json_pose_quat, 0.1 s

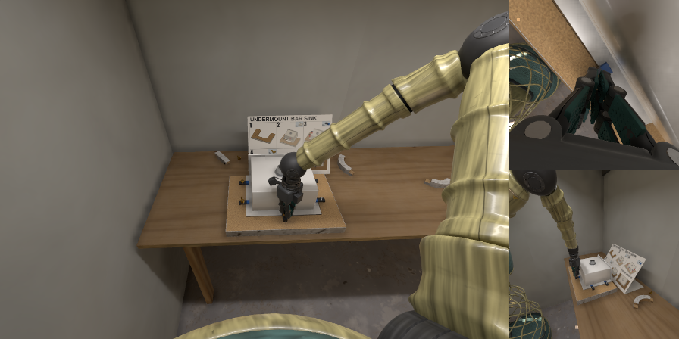R 590 -316 931, 0 0 -100, 37 -93 0, 3. Base. Head -19 41. Camera 130 -28 1609, 71 -24 -66, -32 -95 0
{"arm": {"position": [0.590, -0.316, 0.931], "rotation": [0.001, -0.982, -0.190, -0.001], "gripper": 0.003}, "base": [0.000, 0.000, 0.000], "head": [-0.329, 0.720]}

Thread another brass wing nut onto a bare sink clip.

{"arm": {"position": [0.591, -0.315, 0.930], "rotation": [-0.002, -0.983, -0.186, 0.001], "gripper": 0.000}}
